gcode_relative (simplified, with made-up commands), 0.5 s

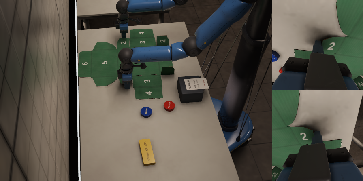R 583 -221 914, 0 0 -100, -2 -100 0, 0. L 592 176 913, 0 0 -100, -2 -100 0, 0. Base. Camera 650 1415 2299, -6 -66 -75, -100 9 0

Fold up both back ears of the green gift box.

T1 G91 G1 X0.7 Y17.1 Z29.2 A10.1 B0.1 C-0.1 S0.4
T2 G91 G1 X-0.3 Y-16.7 Z29.5 A-10.1 B0.2 C-0.1 S0.5
